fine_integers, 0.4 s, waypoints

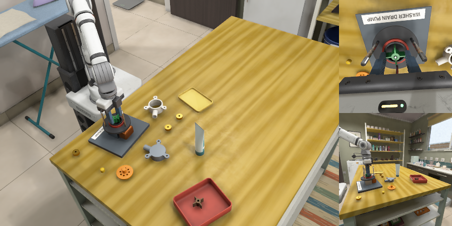R 418 -206 107, 1 0 -100, -14 99 0, 41. Camera 1236 -738 1025, -49 52 -70, 77 63 -7
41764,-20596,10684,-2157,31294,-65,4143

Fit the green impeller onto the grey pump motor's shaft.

41755,-20593,8811,-2159,31324,-30,3144
